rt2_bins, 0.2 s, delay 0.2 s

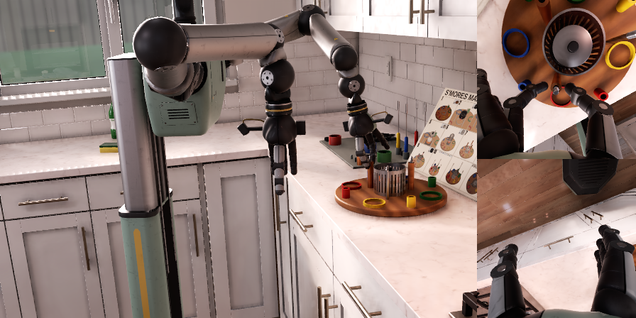R 338 -359 192, 0 0 -100, 0 100 0, 126, tips 0 -75 145, 23 74 147, 0 74 147, -23 74 147. L 564 78 106, 21 -4 -98, -40 -91 -5, 27, tips 0 23 145, 23 -102 129, 0 -21 146, -23 -100 131. Base. Camera 448 -1605 573, -16 95 -26, 99 15 -7

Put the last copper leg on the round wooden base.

0 128 128 128 128 128 128 0 128 128 128 128 128 128 128 128 128 128 128 128 116 156 130 127 129 151 186 128 128 128 128 128 128 128 128 128 128 128 128 128 128 128
